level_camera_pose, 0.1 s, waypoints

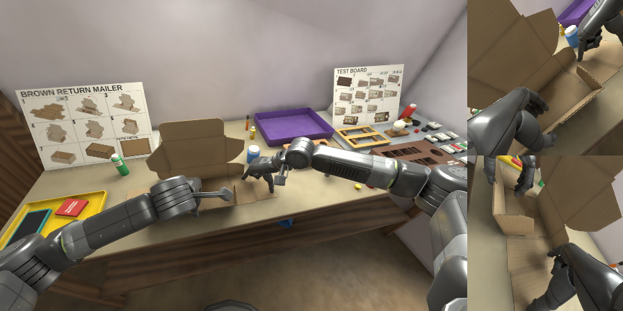R 96 528 408, 1 100 1, -86 0 50, 71, tips 16 -12 123, 15 106 124, 6 43 75, -10 40 66, -21 39 60. L -106 489 296, -1 100 0, 9 0 -100, 44, tips 15 -14 124, 21 -73 125, 4 -73 125, -13 -73 122, -28 -75 109. Base. Camera 541, 1 69 73, 100 -2 0
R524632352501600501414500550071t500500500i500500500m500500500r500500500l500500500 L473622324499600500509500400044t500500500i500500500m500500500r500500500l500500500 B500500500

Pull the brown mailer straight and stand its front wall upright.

R524635352501600500413501550057t500504501i501501500r499500501 L472622325500600500504500400055t500508500i500493500m500494500r500493500l500493500
